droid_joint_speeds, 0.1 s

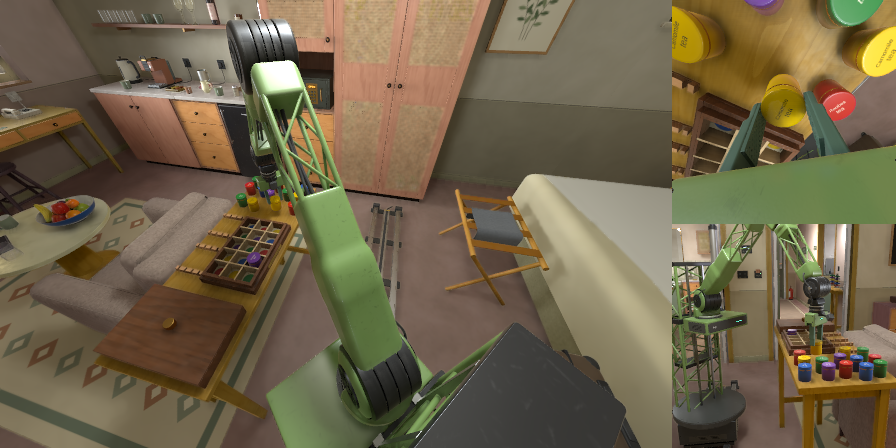R joints 8 44 101 0 35 -3, 867 -114 82, 0 0 -100, -8 -100 0, 49. Torso joints 609. Base. Camera 7 146 754, 58 -42 -70, -59 -81 0

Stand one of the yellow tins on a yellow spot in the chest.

[-0.22, -0.23, 0.38, -0.01, -0.14, 0.22, 0.62, 0.000, 0.000, 0.000, 0.00]
